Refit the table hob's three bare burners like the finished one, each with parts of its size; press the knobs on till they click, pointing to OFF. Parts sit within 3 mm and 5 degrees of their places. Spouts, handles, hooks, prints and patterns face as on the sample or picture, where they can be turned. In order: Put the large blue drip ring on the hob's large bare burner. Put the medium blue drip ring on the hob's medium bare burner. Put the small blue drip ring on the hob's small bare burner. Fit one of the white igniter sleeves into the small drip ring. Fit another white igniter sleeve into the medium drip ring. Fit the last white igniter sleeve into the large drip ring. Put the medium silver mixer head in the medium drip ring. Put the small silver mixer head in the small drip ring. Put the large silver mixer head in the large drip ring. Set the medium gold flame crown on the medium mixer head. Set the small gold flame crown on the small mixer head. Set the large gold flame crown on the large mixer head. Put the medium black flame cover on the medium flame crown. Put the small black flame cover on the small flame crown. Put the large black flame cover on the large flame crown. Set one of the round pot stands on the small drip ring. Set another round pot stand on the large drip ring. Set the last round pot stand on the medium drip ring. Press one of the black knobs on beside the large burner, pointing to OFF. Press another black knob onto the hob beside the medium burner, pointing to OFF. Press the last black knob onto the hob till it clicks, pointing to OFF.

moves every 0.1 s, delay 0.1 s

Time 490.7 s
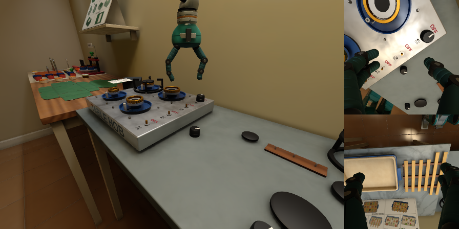C526 R599490173500600500430500571126t500425646i512574647m488574647e580465108 L511518366502600500600498505078t500548646i512453647m488453646e442455336 E545526

L524501452500503500500
L525502452e516497499
L525503452499502500500e520497499
L526504453500503500500
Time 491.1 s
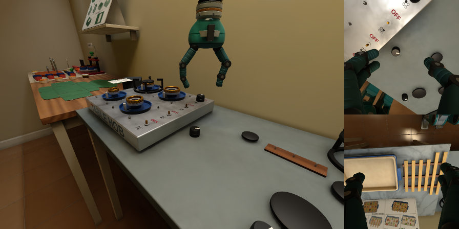C526 R599490173500600500430500571126t500425646i512574647m488574647e580465108 L522518345502600500600498501078t500548646i512453647m488453646e447454336 E545526

L527504454500503500500
L529503455500503500500
L531505456500503500500
L533506457500503500500
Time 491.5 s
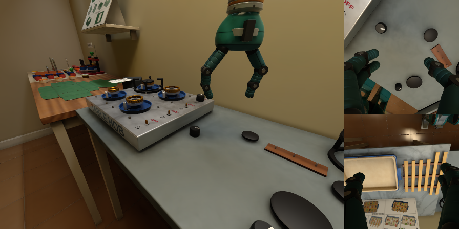C526 R599489173500600500430500571126t500425646i512574647m488574647e580465108 L533520325501600500600499497078t500548646i512453647m488453646e459454334 E545526

L535506460
L537507462500502500500
L539508464500503500500e544504479
L541509466500503500500
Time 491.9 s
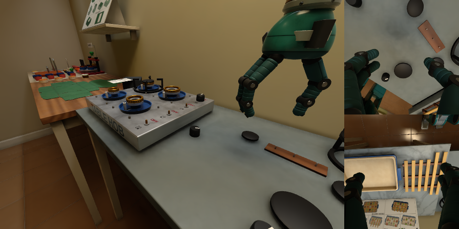C526 R599489173500600500430500571126t500425646i512574647m488574647e580465108 L549523307501600500600499493078t500548646i512453647m488453646e477457329 E545526

L544508469500503500500
L544511473
L542513478500502500500
L537518482500503499500
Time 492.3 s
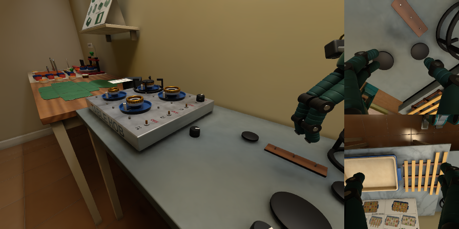C526 R599490173500600500430500571126t500425646i512574647m488574647e580465108 L567527293500600500599500489078t500548646i512453647m488453646e497461316 E545526

L525528488500503499500
L513537495500503499500
L505537499
L501530500501502500500
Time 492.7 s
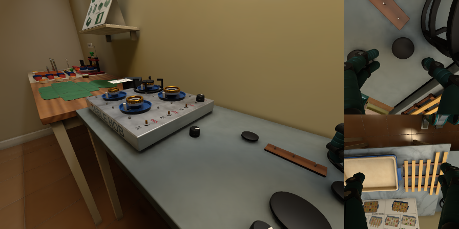C526 R599490173500600500430500571126t500425646i512574647m488574647e580465108 L579539288500600500599500485078t500548646i512453647m488453646e507469306 E545526

L500517500
L500506500
hold
hold
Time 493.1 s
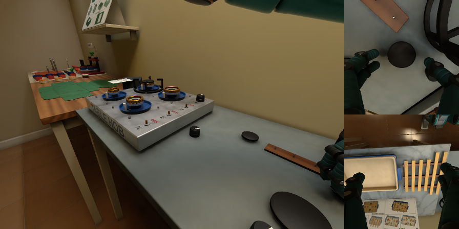C526 R599490173500600500430500571126t500425646i512574647m488574647e580465108 L579547288500600501599500483078t500548646i512453647m488453646e508473304 E545526

L501509499t500496500i500504500m500505500
L502517498t500495500i500505500
L501516498
L501509500t500501500i500501500m500501500
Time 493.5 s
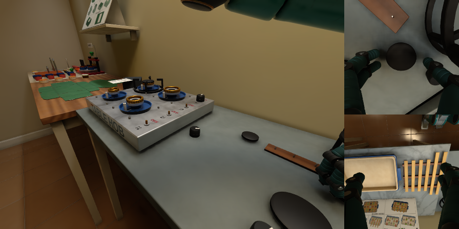C526 R599490173500600500430500571126t500425646i512574647m488574647e580465108 L579551287500600500599500483072t500546646i512456647m488457646e509475303 E545526

L500504500t500497500i500504500m500504500
Lt500498500i500501500m500501500
L500500500t500496500i500503500m500503500
Lt500499500i500499500m500499500
